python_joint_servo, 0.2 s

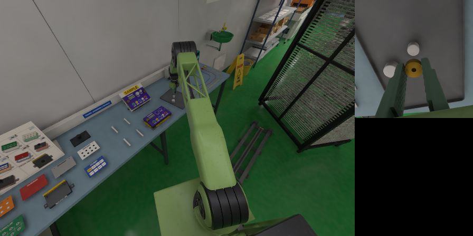R joints 8 69 67 0 44 -46, 1066 -132 65, 1 0 -100, 62 -79 0, 24. Torso joints 816. Base. Camera 14 171 934, 63 -20 -75, -30 -95 0
arm.servo_j([0.132, 1.198, 1.173, 0.007, 0.763, -0.805])
arm.gripper.move(0.024)
torso.move(0.816)
base.move(0.000, 0.000, 0.000)

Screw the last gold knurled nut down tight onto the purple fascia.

arm.servo_j([0.103, 1.147, 1.306, -0.004, 0.682, -0.925])
arm.gripper.move(0.014)
